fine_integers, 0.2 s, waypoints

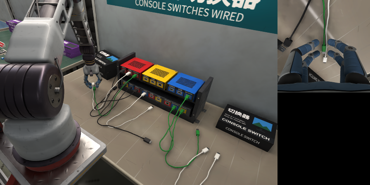R 654 378 856, 0 0 -100, -78 63 0, 21, tips 19 -19 146, 18 18 146, -18 19 147, -18 -19 147. Base. Camera 66 -386 1481, 66 46 -59, 58 -81 2
65420,37831,85572,13548,-28305,-3,2146,1859,-1903,14619,1842,1843,14642,-1842,1902,14664,-1842,-1934,14669,0,0,0

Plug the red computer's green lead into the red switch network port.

65425,37852,83968,13540,-28366,-38,2182,1859,-1836,14581,1842,1837,14572,-1842,1895,14651,-1842,-1904,14617,5,-60,1
